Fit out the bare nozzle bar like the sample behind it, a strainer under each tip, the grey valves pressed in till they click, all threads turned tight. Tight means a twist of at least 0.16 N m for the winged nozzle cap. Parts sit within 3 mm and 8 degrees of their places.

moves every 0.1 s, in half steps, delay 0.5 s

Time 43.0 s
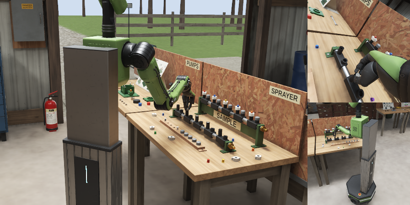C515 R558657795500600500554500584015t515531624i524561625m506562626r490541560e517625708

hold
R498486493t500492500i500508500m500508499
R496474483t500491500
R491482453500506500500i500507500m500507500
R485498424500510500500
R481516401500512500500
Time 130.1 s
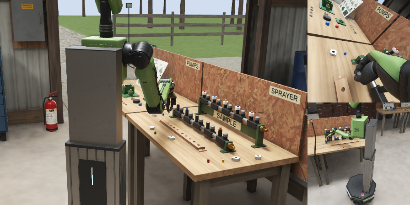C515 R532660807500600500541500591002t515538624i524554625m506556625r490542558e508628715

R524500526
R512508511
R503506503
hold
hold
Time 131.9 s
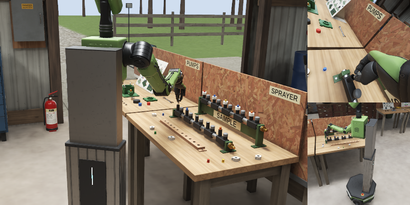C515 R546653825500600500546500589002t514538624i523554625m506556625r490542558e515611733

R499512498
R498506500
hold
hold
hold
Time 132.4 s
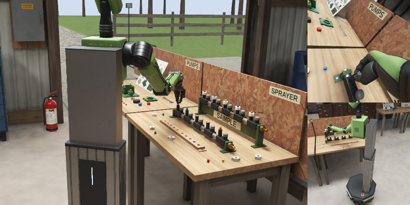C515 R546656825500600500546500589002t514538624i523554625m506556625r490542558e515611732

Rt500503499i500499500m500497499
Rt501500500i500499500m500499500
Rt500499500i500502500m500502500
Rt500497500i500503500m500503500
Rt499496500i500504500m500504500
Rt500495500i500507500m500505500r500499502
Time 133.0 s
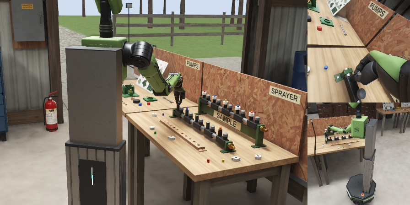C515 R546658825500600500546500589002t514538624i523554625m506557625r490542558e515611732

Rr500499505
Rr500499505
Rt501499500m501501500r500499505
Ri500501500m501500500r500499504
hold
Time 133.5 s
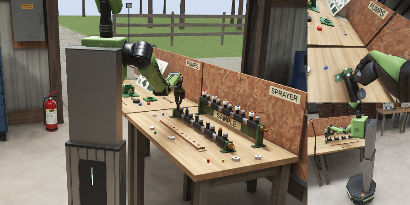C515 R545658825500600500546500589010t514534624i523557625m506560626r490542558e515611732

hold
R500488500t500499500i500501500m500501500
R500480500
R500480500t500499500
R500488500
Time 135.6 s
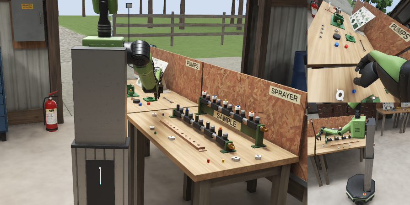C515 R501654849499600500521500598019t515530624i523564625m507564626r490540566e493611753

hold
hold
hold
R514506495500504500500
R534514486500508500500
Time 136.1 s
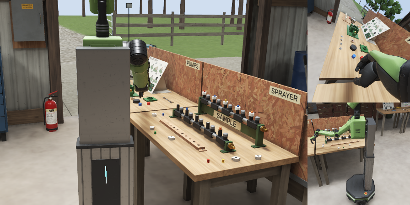C515 R482654855500600500511500599019t515530624i523564625m507564626r490540566e486611757

R558526475500516500500
R575534471500522500500
R584540467500524500500
R589540464500526500500
R589542462500526500500
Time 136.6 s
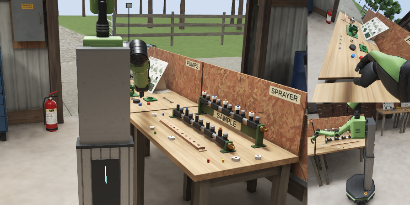C515 R484655854500600500513500599019t515530624i523564625m507564626r490540566e488613756

R587542463500526500500
R578540467500522500500
R566538473500518500500
R545532482500512500500
R526526488500506500500
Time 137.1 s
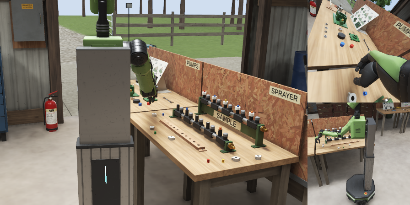C515 R504664845500600500533500594019t515530624i523564625m507564626r490540566e499619747

R512514495
hold
hold
hold
hold
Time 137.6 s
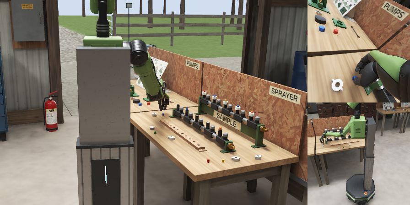C515 R521674839500600500548500588019t515530624i523564625m507564626r490540566e506621743

R499504504
R498512510500498500500
R496520509500496500500
R497522503500496500500
R500520500
R502514500500498500500
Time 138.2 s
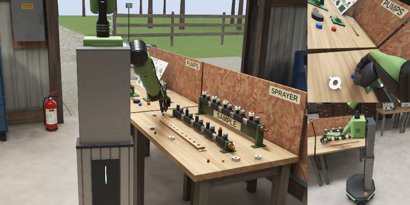C515 R522676838500600500549500587019t515530624i523564625m507564626r490540566e506621743

hold
hold
hold
Rt500505500i500496500m500494500
hold
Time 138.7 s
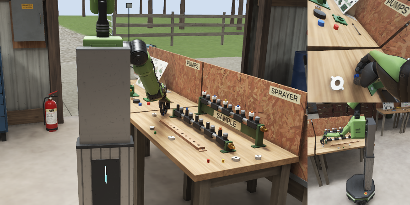C515 R521681840500600500546500589019t515530624i523564625m507564626r490540566e505619745

Ri500496500m500494500
Rt500504500i500495500m500494500
Rt500504500m500494500
Rt500499500i500495500m500499499
Ri500495500
Ri500495500
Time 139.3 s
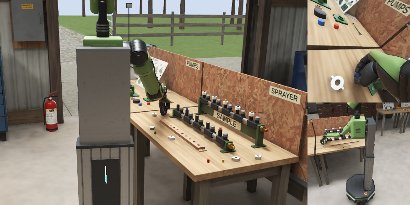C515 R521681840500600500546500589011t515534624i523560625m507559626r490540566e505619745

Rt500505499i500499499m500497499
Rt501508498m500496499r500501498
Rr500500497
Rt501505499i499499500r500500497
Ri499498499r500500497
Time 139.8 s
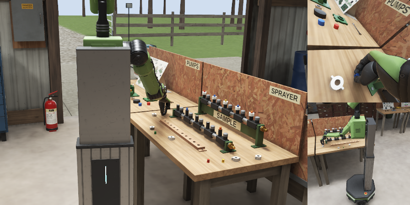C515 R522681840500600500546500589007t515533625i524554626m507556625r490540566e505619745

Rt500504499
hold
R496492499
R490478498
R474462496500498500500
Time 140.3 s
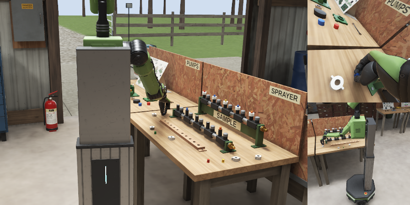C515 R522681840500600500546500589005t516535624i524555626m507556625r490540563e505619745

R452450495500492500500
R430444491500486500500
R418442490500482500500
R414444489500480500500t499506499i500498500m499497499r500501499
R412446491500478500500r500501498
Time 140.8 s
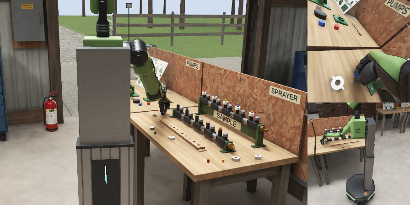C515 R520678839500600500546500589005t516535624i523555625m507555625r490541561e505621744

R412448491498476500500t499506498
R412448491498476500500t500505498
R416450492500476500500m500496498
R424458492500478500500t500504499
R438472493500482500500
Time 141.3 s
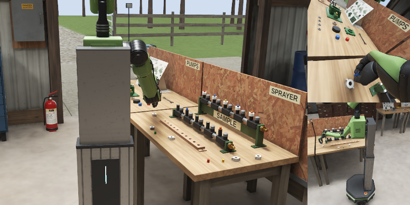C515 R501663837500600501533499595004t515535625i524555625m506555625r490541561e498625740

R456490495500486500500t499504499r500500501
R474500498
hold
R496500499498500500500
R498500500
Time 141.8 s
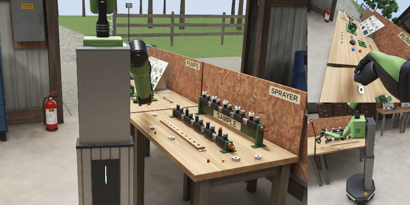C515 R481651835500600500512500599004t515535624i524555625m506555625r490542559e488626741

R498500500500500500500
hold
R500500500
B499500496
B499500487
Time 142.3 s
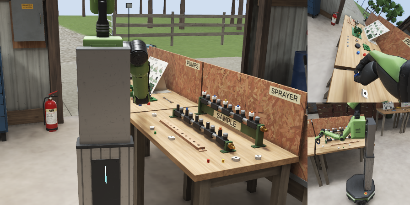C515 R476650834500600500507500600004t515535624i524554625m506555625r490542560e486626742

B498500476
R502500499 B497500465
B495500456
B494500448
R500498498 B494500441
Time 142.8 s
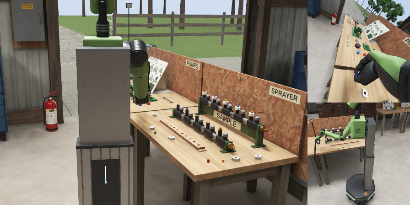C515 R478650833500600500508500600004t515535624i524554625m506555625r490542560e487626741

B493500434
R502500500 B492500428
B492501423
B492501419
R500500498 B491501416
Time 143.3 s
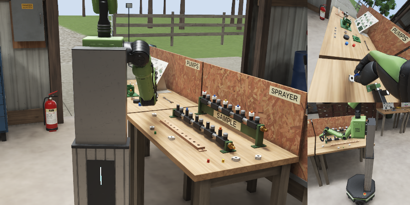C515 R506650823500600500525500597004t515535624i524554625m506555625r490542560e499626730

B491501416
B491501416
B492501417
B492501420
R500500500500500500500 B492501424
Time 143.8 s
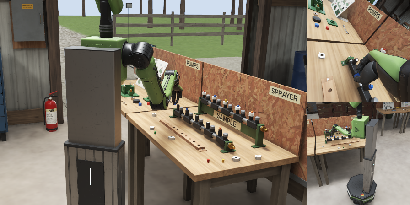C515 R547650795500600500551500586004t515535624i524554625m506555625r490542560e514626708

B492501429
B493501435
B494500442
R500500502 B495500450
B496500458
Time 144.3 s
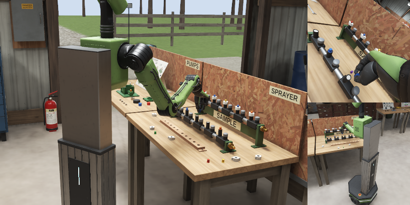C515 R579651755500600500574500567004t515535624i524554625m506555625r490542560e523626681

B496500467
R500498502 B497500477
B499500488
hold
hold
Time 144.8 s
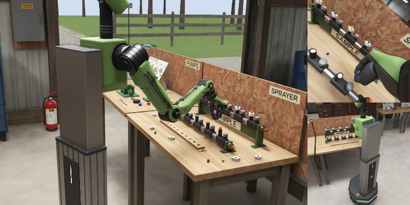C515 R594650722500600500586500551004t515535624i524554625m506555625r490542560e524626661

hold
R500500500
hold
hold
R491500512500494500500
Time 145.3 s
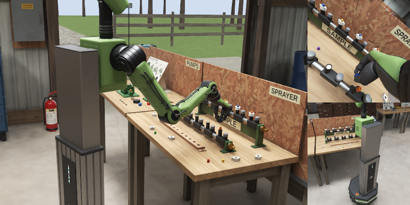C515 R596650715500600500588500547004t515535624i524554625m506555625r490542560e523626657

R479502528500488500500
R462502546500480500500
R453504559500474500500
R452508562500474500500
R458512556500478500500
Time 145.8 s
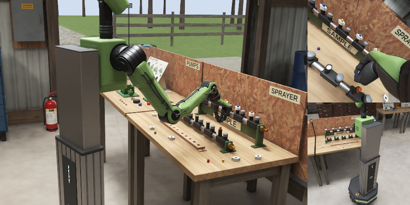C515 R596650716500600500587500549004t515535624i524554625m506555625r490542560e523626658

R470516540500484500500
R482516522500492500500
R492512508
R495504503
R498500501500500500500
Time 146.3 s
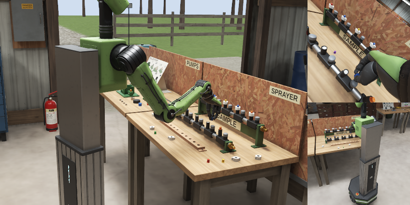C515 R585652730500600500576500565004t515535624i524554625m506555625r490542560e517626666

hold
hold
R500506510500498500500
R500510516500496500500
R501512515
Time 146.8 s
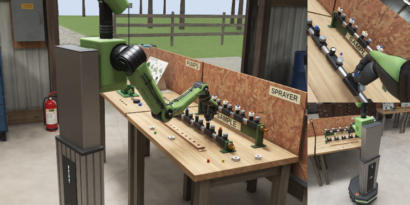C515 R583654733500600500573500568004t515535624i524554625m506555625r490542560e515626668

R501510506
R500508500
R500506498
hold
hold
hold
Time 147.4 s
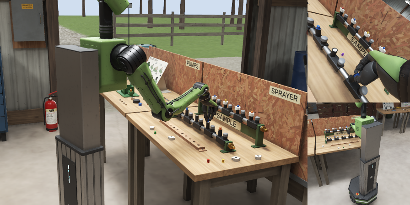C515 R583657735500600500572500570004t515535624i524554625m506555625r490542560e515626669

hold
hold
R500502498
hold
hold
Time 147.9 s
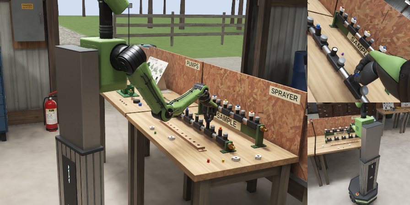C515 R583657735500600500572500569004t515535624i524554625m506555625r490542560e515626669

hold
Rt500502499m500498499
Rt500501500i500499500m500499500
Rt500499500i500502500m500501500
Rt500497500i500503500m500503500
Rt500496500i500505500m500504500
Rt500496500i500507500m500506500r500500501
Rt500498500r500499503
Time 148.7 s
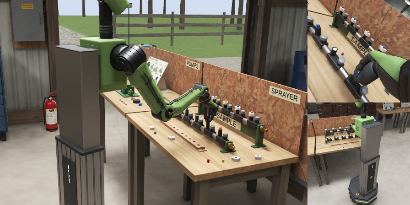C515 R583657735500600500572500569005t515535624i524554625m506555625r490542560e515626669

Rr500499504
Rt500501500r500499504
hold
hold
Rr500500501
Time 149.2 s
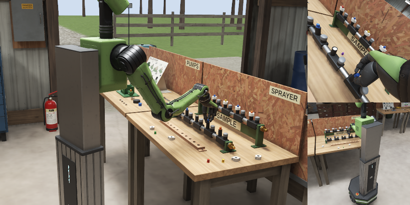C515 R583658735500600500572500569016t515530625i524562625m506561625r490541561e515626669

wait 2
R498482500t500499500i500501500m500502500
R499460498
R501438486500504498500
R503434470500508500500
R504454441500516500500
R506482415500524500500
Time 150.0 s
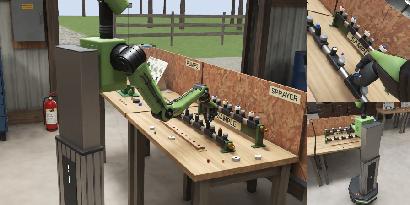C515 R583657735500600500572500569016t515531625i524563625m506562625r490540566e515626669

R508512399500530500500
R509526395500532500500
R507534393498534501500
R507536395498534501500
R509536395500536500500
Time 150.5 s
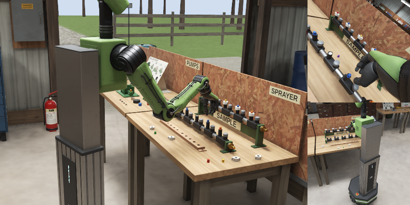C515 R584644726500600500577499563019t515530625i524564625m506564625r490540566e517628663

R509536395500536500500
R508534397500536500500
R508532399500536500500
R507532403498536500500
R507532405498536501500
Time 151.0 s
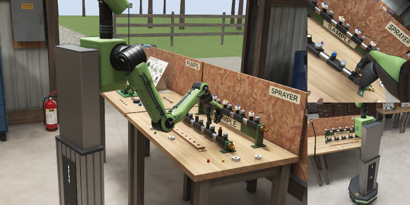C515 R585652699500600500593500537019t515530625i524564625m506564625r490540566e515634640

R508534407500536500500
R508536409500536500500
R506544417500530500500
R507550430498522500500
R505544454
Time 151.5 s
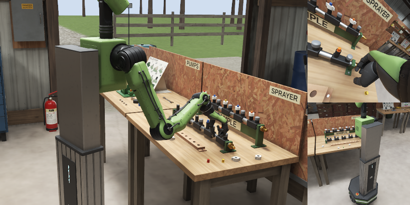C515 R587661673500600500600500505019t515530625i524564625m506564625r490540566e514633617

R501534478
R499518494500498500500
R500506500
R500500500
hold
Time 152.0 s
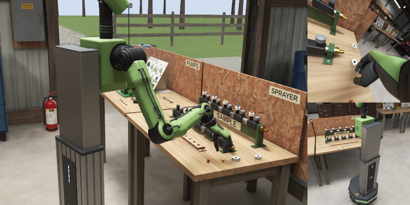C515 R589672652500600500598500479019t515530625i524564625m506564625r490540566e512630603

hold
hold
hold
R500498500
hold
hold
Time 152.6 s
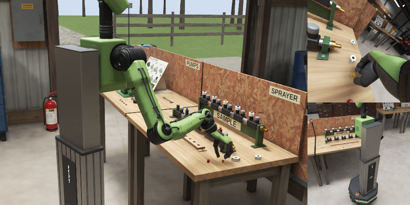C515 R589675650500600500598500480019t515530625i524564625m506564625r490540566e511630603

hold
R507506504
R513512507500496500500
R513520507500494500500
R505524503500494500500
R500520500500494500500
R498514500
R500508500500498500500
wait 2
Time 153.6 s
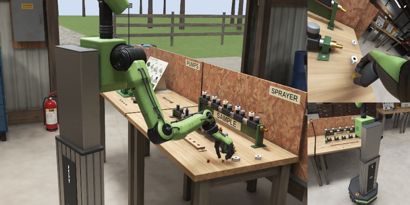C515 R591678651500600500598500483019t515530625i524564625m506564625r490540566e511630605

Rt500505500i500496500m500496500
Rt500506500i500495500m500495500
Rt500506500i500495500m500495500
Rt500505500i500495500m500495500
Rt500505500i500495500m500495500
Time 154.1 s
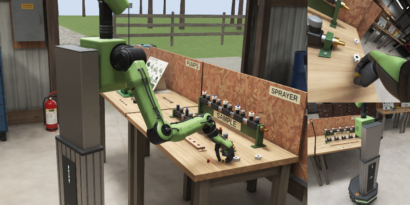C515 R591681651500600500599500485019t515530625i524564625m506564625r490540566e511631605

Rt500501500i500494500m500499500
Rt500500499i500494499m500500499
Rt501506498i499498499m500497499
Rt501508498i499500499m500496499r500500497
Ri499500499
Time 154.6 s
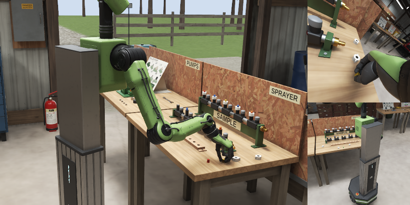C515 R591681651500600500599500485005t515537625i524557626m506558626r490540566e511631605

Rt500505499i499498499r500500497
Rr500501498
R500500500r500501498
R500496500
R500482502500504500500
